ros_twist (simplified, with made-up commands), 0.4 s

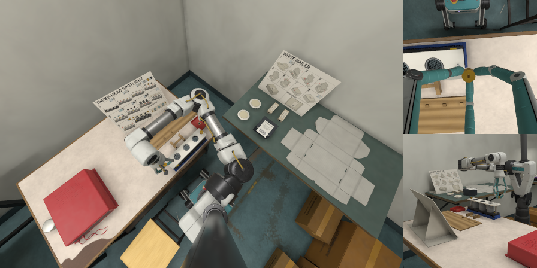R 366 32 179, 0 1 -100, 53 85 1, 19, tips 0 -18 199, 12 7 199, -13 7 199. Base. Camera 132 -43 987, 25 -25 -93, -70 -71 0

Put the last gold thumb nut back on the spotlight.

twist: {linear: {x: 0.001, y: -0.029, z: -0.013}, angular: {x: -0.01, y: -0.01, z: 0.05}}
gripper: {position: 0.004}
thumb: {thumb_x: 0.000, thumb_y: -0.007, thumb_z: 0.004}
index: {index_x: 0.012, index_y: 0.007, index_z: 0.007}
middle: {middle_x: -0.010, middle_y: 0.007, middle_z: 0.006}
cmd_vel: {linear: {x: 0.000, y: -0.001}, angular: {z: 0.000}}
